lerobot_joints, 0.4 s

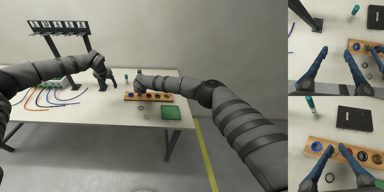R joints 84 -1 -107 57 -140 62 -143, 747 68 872, 61 7 -79, 33 -93 18, 21. L joints 93 42 -101 81 -123 76 -158, 705 282 945, 38 0 -93, 0 -100 0, 60. Camera 102 6 1431, 72 5 -69, 7 -100 0
{"right_j1.pos": 83.9, "right_j2.pos": -0.9, "right_j3.pos": -107.5, "right_j4.pos": 57.5, "right_j5.pos": -140.1, "right_j6.pos": 61.8, "right_j7.pos": -143.0, "right_grip.pos": 17, "left_j1.pos": 92.8, "left_j2.pos": 41.9, "left_j3.pos": -101.0, "left_j4.pos": 80.9, "left_j5.pos": -122.9, "left_j6.pos": 75.7, "left_j7.pos": -158.3, "left_grip.pos": 48}

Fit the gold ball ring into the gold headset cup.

{"right_j1.pos": 82.8, "right_j2.pos": -2.5, "right_j3.pos": -107.0, "right_j4.pos": 53.5, "right_j5.pos": -138.7, "right_j6.pos": 59.9, "right_j7.pos": -145.4, "right_grip.pos": 17, "left_j1.pos": 92.7, "left_j2.pos": 41.9, "left_j3.pos": -101.0, "left_j4.pos": 80.9, "left_j5.pos": -122.8, "left_j6.pos": 75.7, "left_j7.pos": -158.3, "left_grip.pos": 48}
